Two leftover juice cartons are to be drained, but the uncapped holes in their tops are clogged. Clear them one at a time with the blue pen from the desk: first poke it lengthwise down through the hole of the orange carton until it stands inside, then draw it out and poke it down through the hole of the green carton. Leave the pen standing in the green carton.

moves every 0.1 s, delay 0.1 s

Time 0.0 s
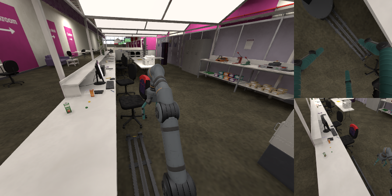C526 R513608401500600500403500475128e521565351 E485526

hold
R500498500
R500494500e500494500
R500489500e500487499
R500483500e500482500
R500478500e499482503
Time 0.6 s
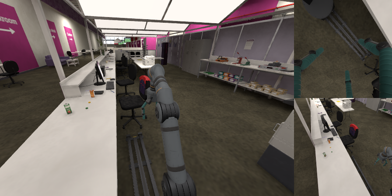C526 R513608401500600500403500475128e521565352 E485526

R500473501e497484507
R500474500e497482505
R499478500e499480501
R500480500e500479500
R500480501e500479500
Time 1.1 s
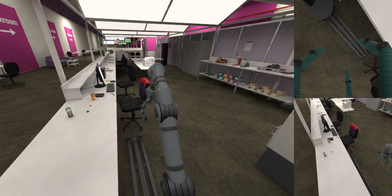C526 R513606401500600500403500475128e521567353 E485526

R500479500e500478500
R500478500e500479500
R500477500e500479500
R500478500e500478500
R500479500e500478500
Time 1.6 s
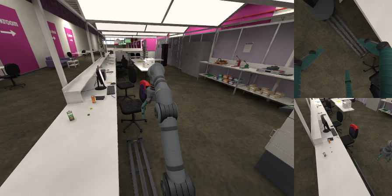C526 R513606401500600500403500475128e521567353 E485526

R500478500e500480501
R500478501e500480501
R500479501e500478499
R500478500e500478499
R500478500e500478499
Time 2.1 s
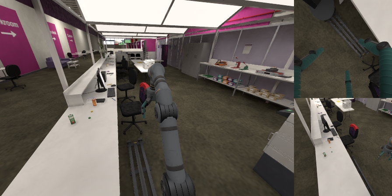C526 R513606401500600500403500475128e521567353 E485526

R500481500e502476497
R500486500e504474493
R501491500e503483495
Re501494498
hold
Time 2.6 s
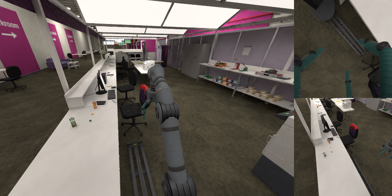C526 R513608401500600500403500475128e521565352 E485526

R499500500
hold
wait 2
B503500500
B508500500
B513500500
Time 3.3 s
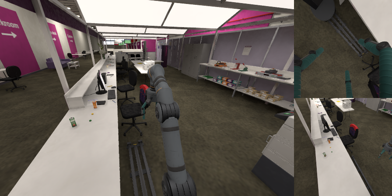C526 R513608401500600500403500475128e521565352 E485526

B517500500
B522500500
B526500500
B530500500
B534500500
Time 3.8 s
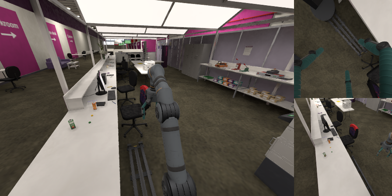C526 R513608401500600501403500475128e521565352 E485526

B539500500
B542500500
B546500499
B550501499
B553501500
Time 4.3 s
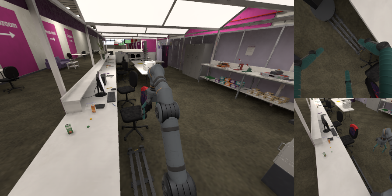C526 R513608401500600500403500475128e522565352 E485526

B556500500
B559500500
B562500500
B564500500
B567500500
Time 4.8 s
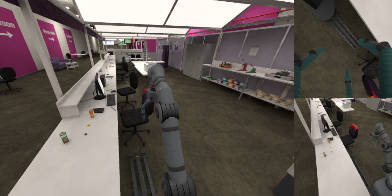C526 R513608401500600500403500475128e521565351 E485526

B569500499
B571501499
B572501500
B574500500
B575500500
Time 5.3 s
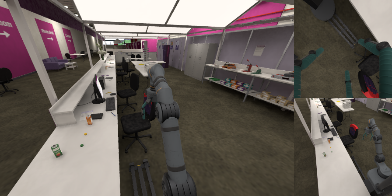C526 R513608401500600500403500475128e522565351 E485526

B575501500
B576501500
B576500499
B575500499
B575501500
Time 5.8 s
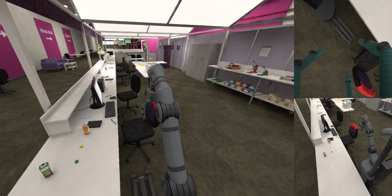C526 R513608401500600500403500475128e522565351 E485526

B575501500
R499500500 B575500500
B573500500
B572501500
B569501499
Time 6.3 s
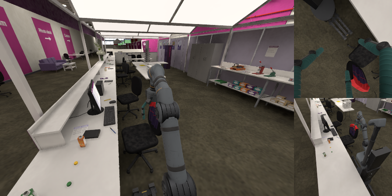C526 R513608401500600500403500475128e521565351 E485526

B567500499
B565500500
B562501500
B560501500
B558500500
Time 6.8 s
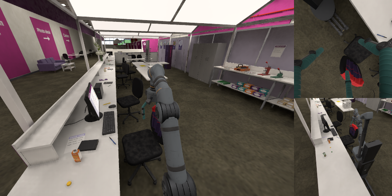C526 R513608401500600500403500475128e521565351 E485526

B555500500
B551501499
B547501499
B543500500
B539500500
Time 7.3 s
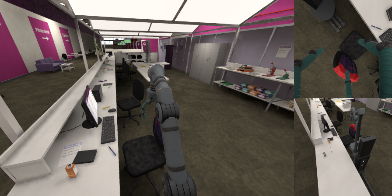C526 R513608401500600500403500475128e522565351 E485526

B536501500
B532500500
B527500500
B522501500
B518500500
